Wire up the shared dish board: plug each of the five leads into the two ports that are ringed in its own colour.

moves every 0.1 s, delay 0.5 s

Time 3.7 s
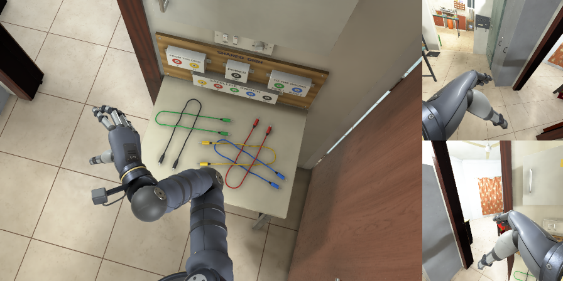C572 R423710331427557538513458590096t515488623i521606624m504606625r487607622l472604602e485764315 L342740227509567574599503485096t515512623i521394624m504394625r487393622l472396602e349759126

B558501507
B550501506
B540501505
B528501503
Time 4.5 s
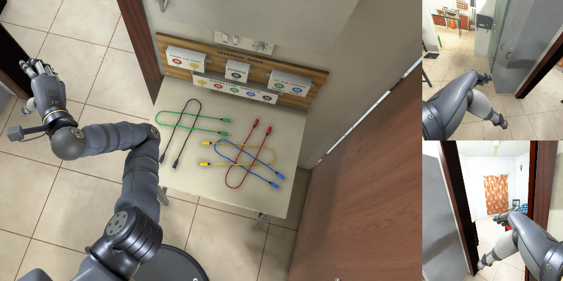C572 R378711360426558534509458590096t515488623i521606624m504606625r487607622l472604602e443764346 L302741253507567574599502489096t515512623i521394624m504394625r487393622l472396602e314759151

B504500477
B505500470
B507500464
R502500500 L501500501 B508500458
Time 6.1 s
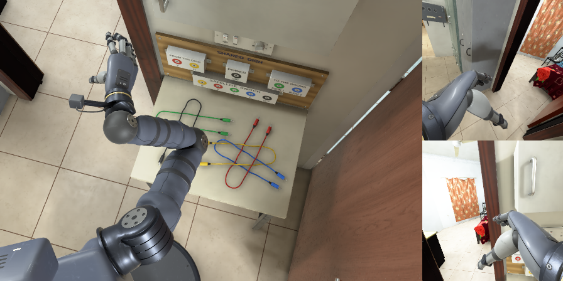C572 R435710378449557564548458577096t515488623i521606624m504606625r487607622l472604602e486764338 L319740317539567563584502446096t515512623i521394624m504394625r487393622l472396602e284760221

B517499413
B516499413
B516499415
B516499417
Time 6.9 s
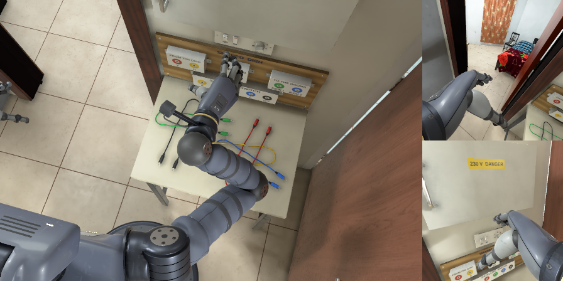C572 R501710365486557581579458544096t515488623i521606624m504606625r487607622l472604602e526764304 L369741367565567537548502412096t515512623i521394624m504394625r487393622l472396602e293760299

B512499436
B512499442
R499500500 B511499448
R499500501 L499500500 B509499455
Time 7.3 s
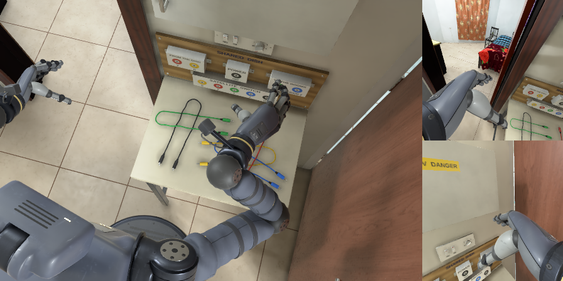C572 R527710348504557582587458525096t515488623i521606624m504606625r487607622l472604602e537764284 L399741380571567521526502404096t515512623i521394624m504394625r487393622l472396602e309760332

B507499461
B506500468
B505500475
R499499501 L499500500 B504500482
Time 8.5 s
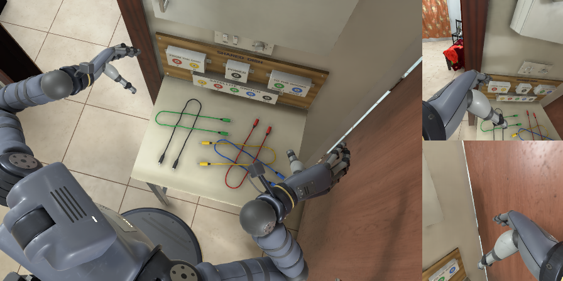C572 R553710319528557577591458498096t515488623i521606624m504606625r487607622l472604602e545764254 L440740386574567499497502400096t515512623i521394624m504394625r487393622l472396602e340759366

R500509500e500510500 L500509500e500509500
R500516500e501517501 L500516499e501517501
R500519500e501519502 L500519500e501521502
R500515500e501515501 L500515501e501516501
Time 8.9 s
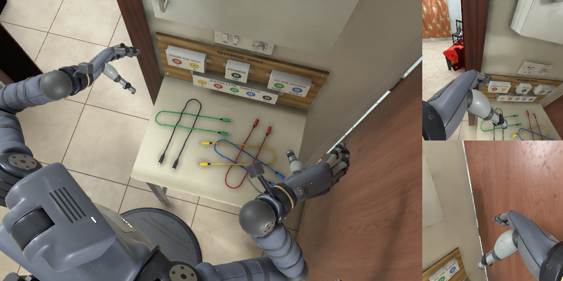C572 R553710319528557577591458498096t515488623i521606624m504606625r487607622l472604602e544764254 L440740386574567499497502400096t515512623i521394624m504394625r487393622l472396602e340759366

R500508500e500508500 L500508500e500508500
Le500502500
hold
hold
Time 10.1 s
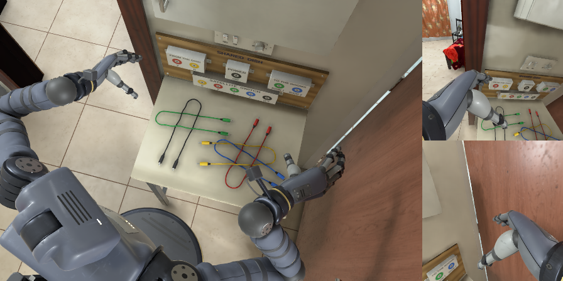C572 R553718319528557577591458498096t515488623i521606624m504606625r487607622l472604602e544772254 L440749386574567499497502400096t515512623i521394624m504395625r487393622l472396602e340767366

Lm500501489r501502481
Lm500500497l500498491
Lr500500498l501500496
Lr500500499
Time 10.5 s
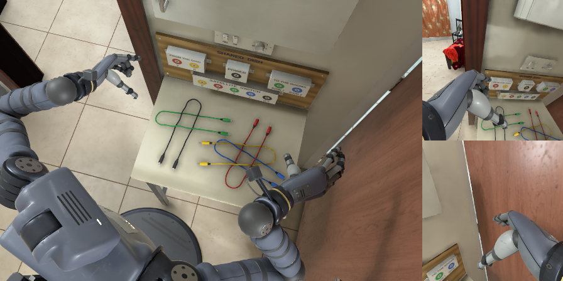C572 R553718319528557577591458498096t515488623i521606624m504606625r487607622l472604602e544772254 L440749386574567499497502400072t515512623i515395624m506455586r489458586l478457590e340767366

R500501500t500504501i500496501m500496500r500496500l500497502 L501501500t500496501i500509502
R501509503499498502500t500512501i500488501m500488500r500488500l500491505 L506507500500500501500t500488502i500517499
R503518506497497504500i500487501m500488500r500488500 L512515500500501502500t500489501i500516497
R506528510495495507500t500512500i500489500m500488500r500488500l501491504 L519524501500502503500t500489499i500512489
R507535512494493509500t500512500i500489500m500488500r500488500l501490503 L525530501500502504500t500490493i501512484
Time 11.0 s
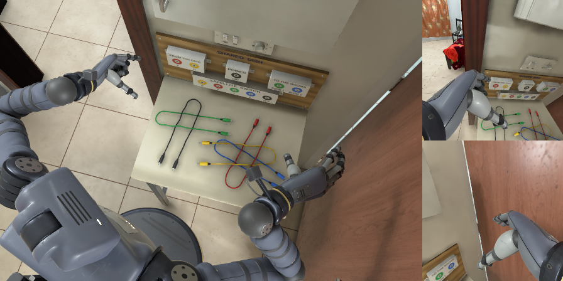C572 R553718319528557577591458498096t515488623i521606624m504606625r487607622l472604602e544772254 L440749386574567499497502400072t515512623i515395624m506456575r490460566l479461561e340767366

R508541514494491510500t500513500i500489500m500488500r500488500l500490502 L529536501501502505500t500489487i501511487
R509544515493491510500t500513500i500489500m500488500r500488500l500488501 L531538500501502506500t500489484i501510494
R509546515493491511500t500511500i500489500m500488500r500488500l500488500 L532540500500503506500t501488488i501509499
R508546516493491511500t500510500i500488500m500488500r500488500l500489500e488514488 L532539501500503505500t501488494i501505500
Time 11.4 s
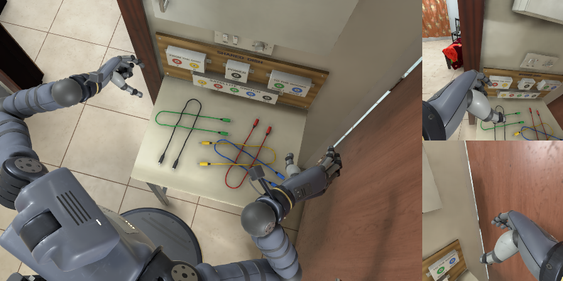C572 R554726321521562576593463504076t515501624i521591626m504593625r488593622l472595607e542777252 L445755386573569498496502400049t515499624i515415620m506456575r490460566l479461560e344771367

R508547517492491511500t500509500i500488500m500488500r500488500l500489500 L532540501501503505500t501490498i501505500
R509547516492491511500t500509500i500494500m500495500r500495500l500496500 L532540501501502506500i500501500
R509547516493490511500t500503500i500495500m500495500r500496500l500495500 L532540500500502506500t500496498i501508496m500500498r500500498l500500498e526512496
R508547516493490511500t500504500 L532539500500502505500t500503500i500503500m500501500r500499500l500500499e525510497
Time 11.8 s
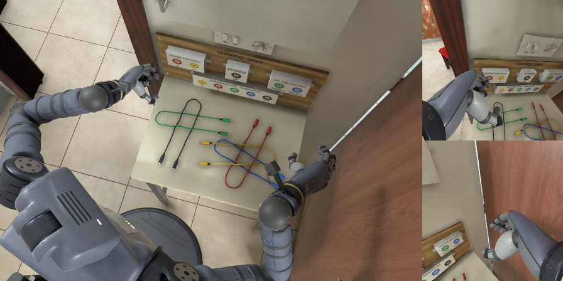C572 R557744327501571570596479520046t515517624i521577626m504577625r488577622l473579609e535786248 L458771386567575496492502400027t516484608i517429608m506456575r490460566l479461560e355779366

R508547516492491511500t500504499i500496499m500498499 L532539501501503505500t500499500i500501501r500500501
R508547517492491511500t501515496i500492497m500496498 L532539501501503506500t501498501m500500501r500500501
R509546517493491511500t500501500i500501500m500499500 L532539501500502506500t501496500
R509547517493491511500m500501501 L532540501500502505500t501491497i502509496m500500499r500500499
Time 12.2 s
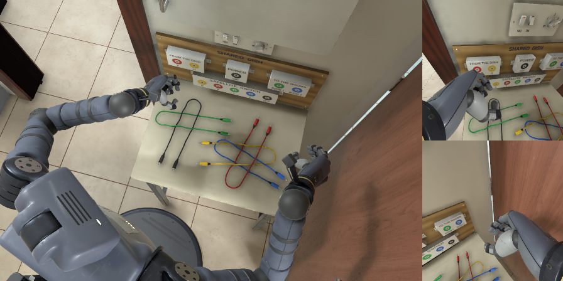C572 R560765334479577561594498535025t515526624i521566626m504567625r488567622l472570609e531790245 L471788387560580494488502401014t517474606i517434607m506456574r490460566l479461560e366785364

R508546516493491511500 L530541500501503505500t500499500i500500499m500499500r500500499
R507544516493491510500 L527540500501503505500i500498501m500499500r500500501e526503494
R507539514494493509500 L522536500500502504500i499495502m500500501r500500501e522502494
R505533512495494507500 L516531500500501503500e517503494
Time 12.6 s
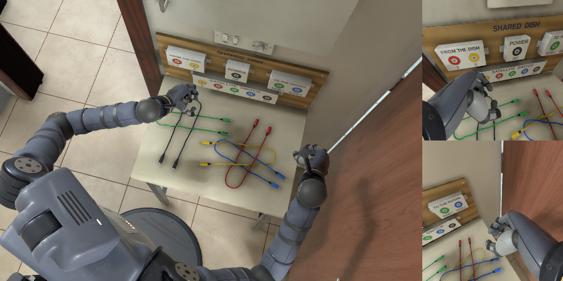C572 R562785341458578547587518547011t516535622i521560624m504563624r488566622l472567609e530790248 L485806387552585492483501401012t518473606i518435608m506457574r490460566l478461559e378790362

R504524508496496505500 L509523500
R502515505497497503500 L504515500
R501508503 L501509499
R500505501 L500505499
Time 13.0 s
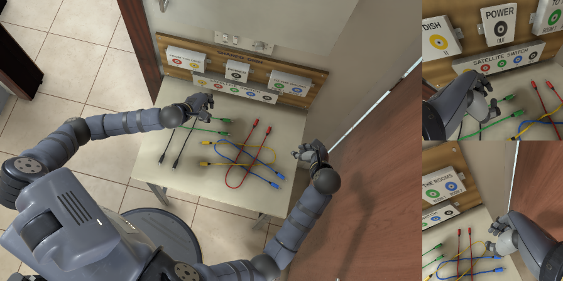C572 R565804347441574533576536555020t515529624i521565625m504565625r488566622l472567609e531788256 L497823387546588490479500402010t518471606i518435608m506456574r490460566l478461559e389792359

R501502500500500500500
hold
hold
hold
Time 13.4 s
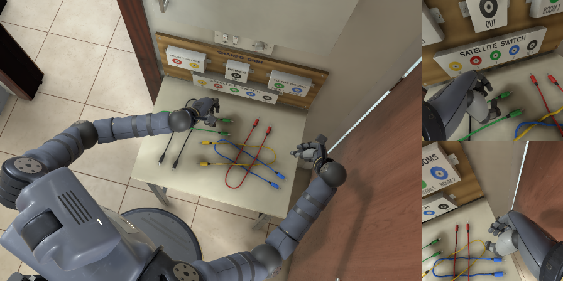C572 R566812349435572526570543557020t515529624i521565625m504565625r488566622l472567609e532787261 L499830387544589490479500402011t517471606i518435608m506457575r490460566l478461559e392793357

L504503501500499500500
L509507501500498500500
R500500500 L513511501500498500500
L514514501500498500500
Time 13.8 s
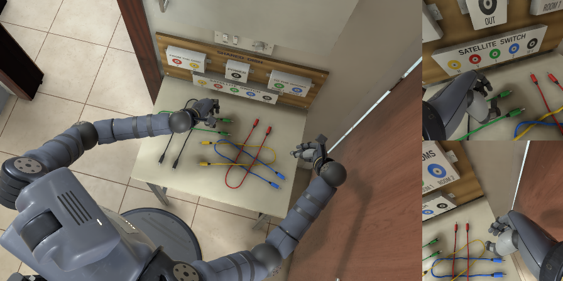C572 R566813349435572526570543557020t515529624i521565625m504565625r488566622l472567609e532787261 L499831387545589490479500402011t517471606i518435608m506457575r490460566l478461559e392793356

L511515502500498500500
L507514501
L504512500
L502509500
hold
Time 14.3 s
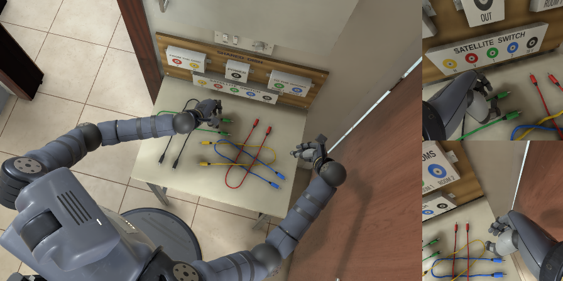C572 R566813349435572526570543557020t515529624i521565625m504565625r488566622l472567609e532787261 L503835387545589491481500402011t517471606i518435608m506457575r490460566l478461559e398794354

L500501500
L499501500
hold
Lt500496500i500504500
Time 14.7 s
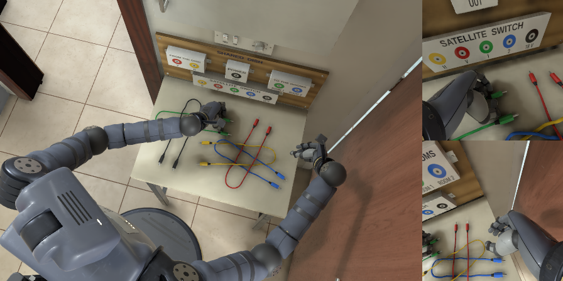C572 R566813349435572526570543557020t515529624i521565625m504565625r488566622l472567609e532787261 L506840388545589492483500402011t517471606i518435608m506457575r490460566l478461559e401794352

Lt500495500i500505500
hold
Li501505500
Li501505500
Lt499498500
Lt500497498i501504498m500500499r500500499
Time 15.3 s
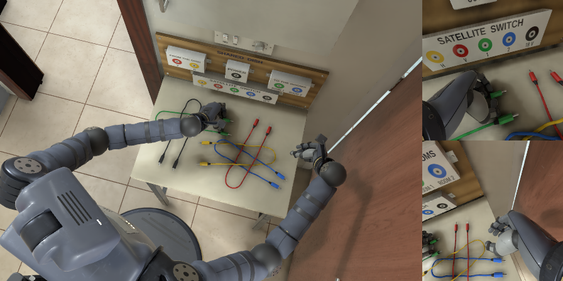C572 R566813349435572526570543557020t515529624i521565625m504565625r488566622l472567609e532787261 L506841388545589492483500402006t518468606i518438608m506457575r490460566l478461559e401794352

Lt502484491i503515490m500500497r500500497l500499498
Lt503475482i505523481l501500497
Lt503479487i504520486m500500497r500500497l501499497
Lt502482490i504518489m500500497r500500497l501499498
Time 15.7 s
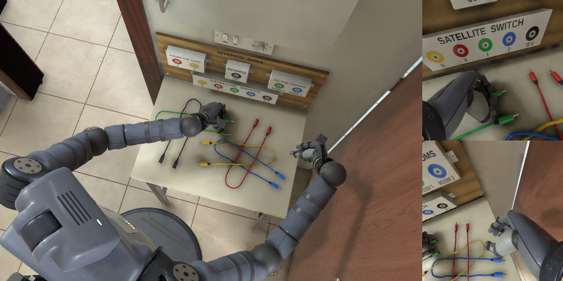C572 R566813349435572526570543557020t515529624i521565625m504565625r488566622l472567609e532787261 L506841388545589492483500402002t518466606i519442608m506457575r490460566l478461559e401794352

Lt502486493i503514492m500500497r500500497l501499498
Lt502487493i503514492m500500497r500500497l500500498
Lm500500497r500500497l500500498
hold
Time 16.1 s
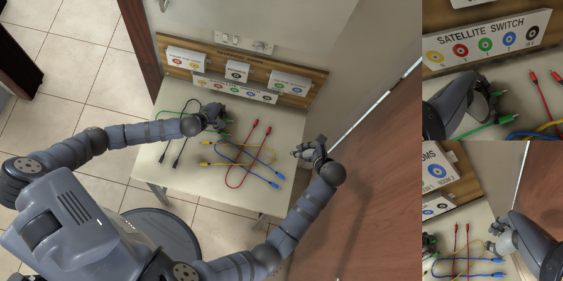C572 R566813349435572526570543557020t515529624i521565625m504565625r488566622l472567609e532787261 L506841388545589492483500402000t518464605i519443607m506457572r490460563l479461556e401794352

L500499500500499500500m500500497r500499497l500499498
R501500501500502501500 L498490501
R501500502499504501500 L496482501499498500500e495496507
R501500502499504502500 L496482501497494498500m500499498r499499499l500499499
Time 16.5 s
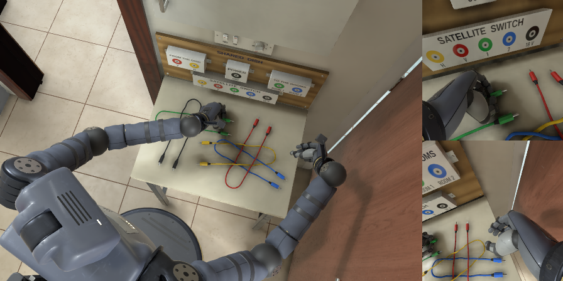C572 R566813349435572526570543557020t515529624i521565625m504565625r488566622l472567609e532787261 L506841388545589492483500402000t518464606i519443607m507456567r490460559l479460553e401794352

R501500501499504502500 L497487500494489496500
R502500501499506503500 L498490500491486496500
R502501502499507503500 L499491500490484495500m500499499r500498499
R502501503499508503500 L500491499491483495500
R502501503499508503500 L499491499491484495500
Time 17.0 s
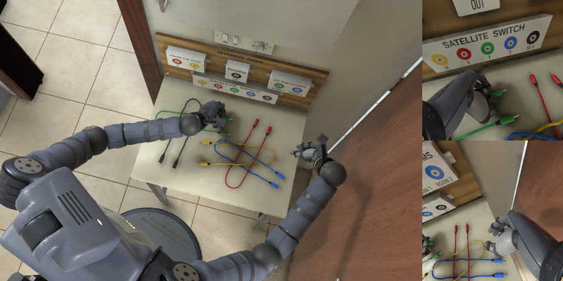C572 R566813350436571528572544554020t515529624i521565625m504565625r488566622l472567609e532787261 L505836388545589492485499401000t518464606i519443607m507456565r490459557l478459552e400794354

R502500503499509503500 L500491499491484495500
R502500502498509504500 L500492500491484496500
R502500503498509504500 L502492499491484496500e511499494
R503501503499509504500 L502491499490484495500
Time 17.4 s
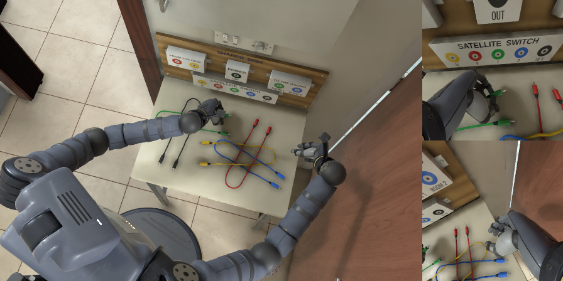C572 R567813351435569533574548547020t515529624i521565625m504565625r488566622l472567609e531787262 L505832388553584492507486401000t518464606i519443607m507455563r490457556l478458551e402795350

R502501503499509504500 L502491499490484495500
R502501502498509504500 L502492498491484495500
R502500503498509503500 L503493498491484495500e510495500
R502500503499509503500 L504493498491483495500e509492505
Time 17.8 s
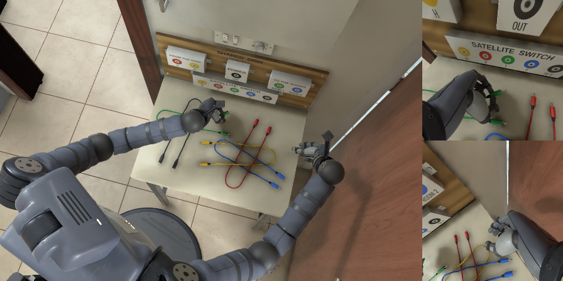C572 R568813352436566540577553535020t515529624i521565625m504565625r488566622l472567609e530787263 L505828388560579494528472408000t518464606i519443607m507455563r490457556l478458551e406796347

R502500503499509504500 L504492499491483496500t502485491i504515490e509490508
R502501503499508504500 L505492499490484496500t502486493i503514492e509489510
R502500502499507503500 L505492500490485495500e507488512
R501500501499506502500 L505494501491484495500e506487512
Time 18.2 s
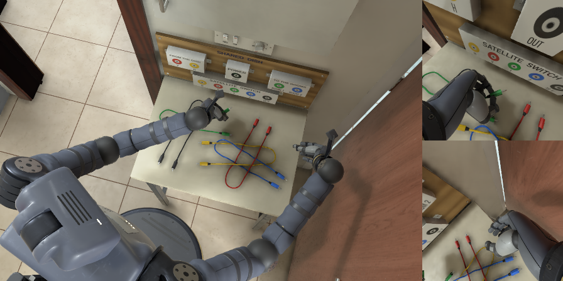C572 R570813354439563547578558524020t515529624i521565625m504565625r488566622l472567609e529788265 L506824387567574499546457422000t518464606i519443607m507455563r490457556l478458551e411795344

R500500501499505502500 L505495503491484495500e507486512
R500501502499504502500 L505495504490484495500e508488509
R501500501499503501500 L505497505490484495500e508489508
R501500501499502501500 L505498506491484495500e507487510
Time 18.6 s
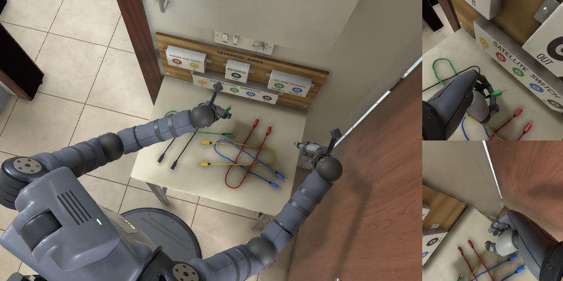C572 R570813356441561554577563513020t515529624i521565625m504565625r488566622l472567609e529788266 L509821387572569506559444442000t518464606i519443607m507455563r490457556l478458551e415791348

L504499508492486496500e505487510
R500500501500501500500 L503500510493489497500e506490506
R500500500500501500500 L504502511496494498500e505492504
L504502511e504492505
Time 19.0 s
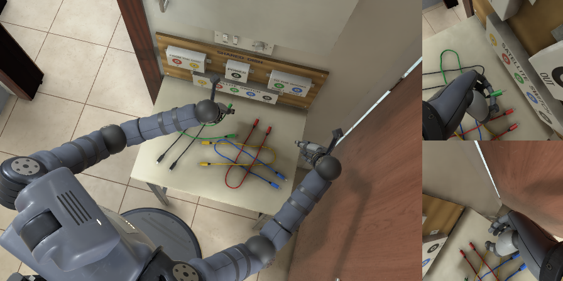C572 R571813356444560557576565506020t515529624i521565625m504565625r488566622l472567609e528788267 L511819389574565515566431469000t518464606i519443607m507455563r490457556l478458551e418785352

L502502509e502494504
L501501506500500500500e501496502
R500499500500501500500 Le500497502
L501500501
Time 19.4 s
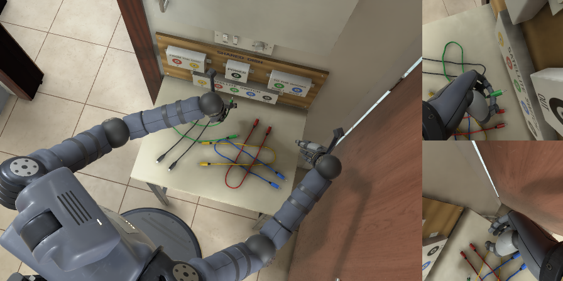C572 R571814357445560558576565505020t515529624i521565625m504565625r488566622l472567609e528788267 L513818393574563521566426487000t518464606i519443607m507455563r490457556l478458551e420781356

L500500501
hold
R499500500
hold
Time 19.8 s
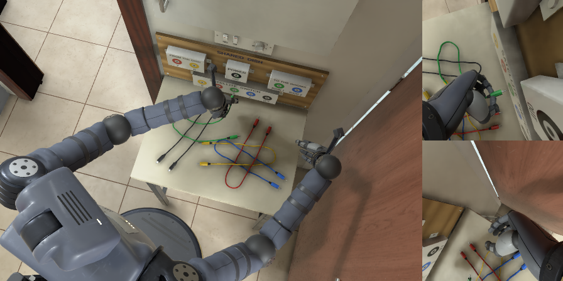C572 R571814357445560558575565504020t515529624i521565625m504565625r488566622l472567609e528788267 L514819396575563522566426487000t518464606i519443607m507455563r490457556l478458551e421779357

hold
R500500500 L501499502499499500500e501495504
L503498505498498500500e503491506
L503497507e504492504
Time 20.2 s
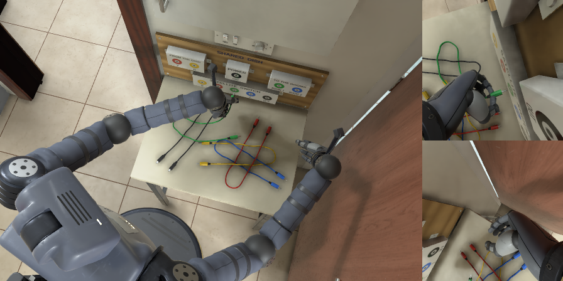C572 R571813357445560558575565504020t515529624i521565625m504565625r488566622l472567609e528788267 L514819396575563522566426487000t518464606i519443607m507455563r490457556l478458551e421778357

L502499506e503494502
L501499504e501495502
L501499505t503483490i504517489e500495503
Lt503480488i504520486e500496503
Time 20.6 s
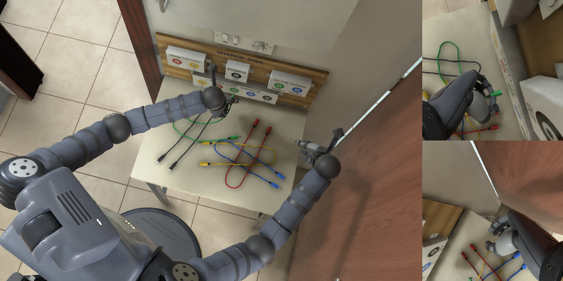C572 R571814357445560558575565504020t515529624i521565625m504565625r488566622l472567609e528788267 L514819397574563522566426489000t518464606i519443607m507455563r490457556l478458551e422777358

Lt504478485i505522483
Lt505475483i506524481
Lt505473480i506526478
Lt505472478i507527476
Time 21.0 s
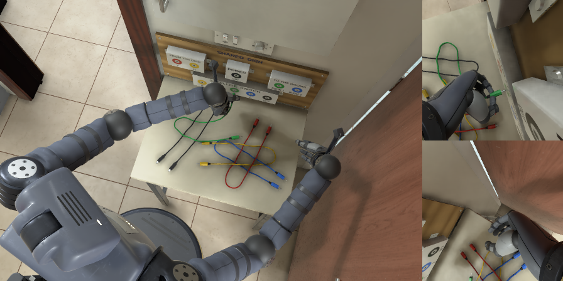C572 R571813356445560558576565504020t515529624i521565625m504565625r488566622l472567609e528788267 L515819398574564522566426490000t518464606i519443608m507455563r490457556l478458551e423775359

hold
hold
hold
hold
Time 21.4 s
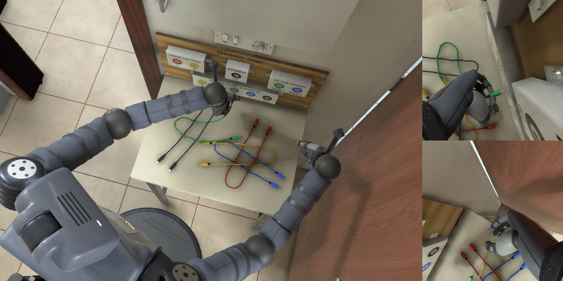C572 R571813356445560558576565504020t515529624i521565625m504565625r488566622l472567609e528788267 L515819399574563522566426490000t517463605i519443607m507455563r490457556l478458551e423774360

L499500498501501499500
L497499494502501499500
L497500495501501500500t505475481i507527477
L499499500501501500500t504478484i506525481m500500499r500499499l500500499
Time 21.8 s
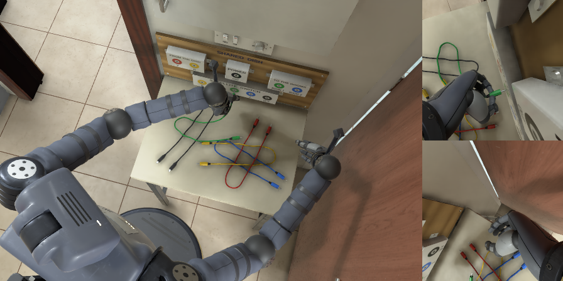C572 R571813356445560558576565504020t515529624i521565625m504565625r488566622l472567609e528788267 L515819399574563522566426490000t517463605i518442607m507455563r490457556l478458551e423774360

L501499504t504482488i505521485m500499498r500499498l500499498
L502499506t503485491i504518488m500499498
R500500500 L502499505t502488494i503515491m500500499
L500500504t502488493m500501501l500501501
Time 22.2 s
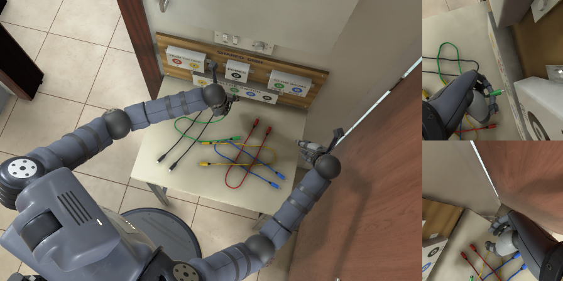C572 R571814357445560558575565504020t515529624i521565625m504565625r488566622l472567609e528788267 L514819397575562522566426488000t517463605i518442607m507455563r490457556l478458551e421776360

Lt502486492i503516490r500500501
Lt503482489i504519487
Lt503479487i504521484m500500501l501500501
Lt504477484i505523481
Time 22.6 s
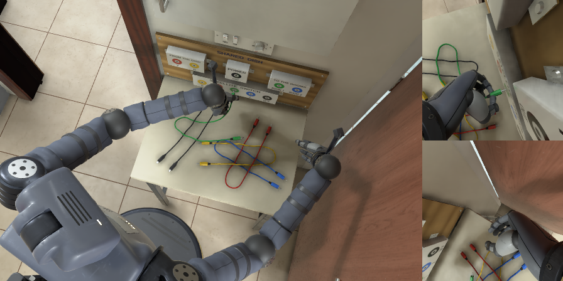C572 R571814357445560558575565504020t515529624i521565625m504565625r488566622l472567609e528788267 L515818399575562522566426487000t518464606i519443607m507454561r490456554l478457549e422775360

Lt505473480i507526477
L500498504499498500500t505472479i507527476
L500498505498495501500
L500497507498493501500
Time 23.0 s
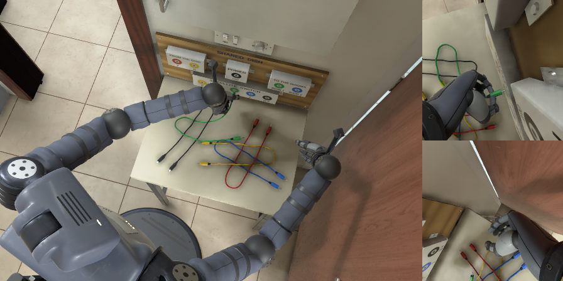C572 R571813356445560558576565504020t515529624i521565625m504565625r488566622l472567609e528788267 L515818399575562522566426487000t518464605i519443607m507455562r490456555l477458550e421775360

R500500501 L501498508499493501500
L501499508499495501500t505471477i507529476
L501498509498496501500
L501499511498497501500
